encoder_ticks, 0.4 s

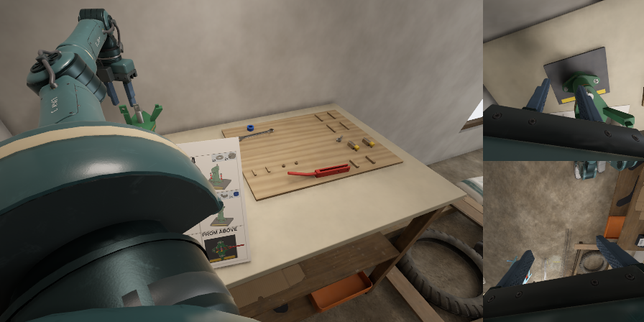R joints -4 119 19 109 122 -93 26, 356 -382 369, 0 0 -100, 0 100 0, 110. L joints 63 90 -43 26 -108 98 -20, 175 819 233, 0 1 -100, 71 -71 -1, 46. Torso joints 419. Base. Head 54 40. Camera 78 69 557, 45 62 -64, 81 -58 0
2003,3406,2265,3284,3439,990,2339,110,2760,3074,1564,2347,816,3166,1818,46,419,0,0,2048,2667,2504

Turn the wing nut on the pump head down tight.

2004,3405,2265,3284,3439,990,2338,110,2734,3053,1601,2378,806,3175,1868,46,419,0,0,2048,2666,2504
